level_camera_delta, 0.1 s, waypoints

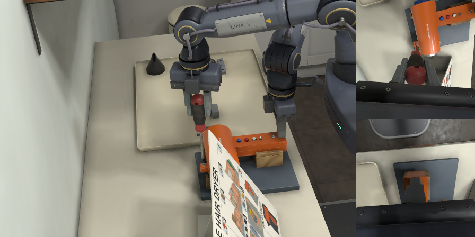R 186 951 1237, 0 100 0, 7 0 -100, 0. L -21 805 1154, 0 100 1, 97 0 -24, 31. Base. Camera 1810, -5 58 81, 100 9 0

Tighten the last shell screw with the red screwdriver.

R500501500 L500503499499439500469 B500501500
